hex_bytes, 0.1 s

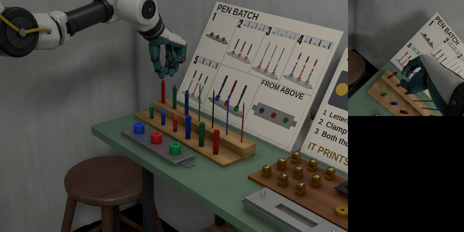R -21 454 1314, 3 100 4, 63 -5 77, 11, tips 16 35 123, 23 60 125, 6 61 124, -10 40 64, -21 39 58. Base. Camera 579, 0 40 92, 100 0 0

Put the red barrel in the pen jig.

85082682781480B7E9CFF800800800800800800800800800800800800800800800800800800
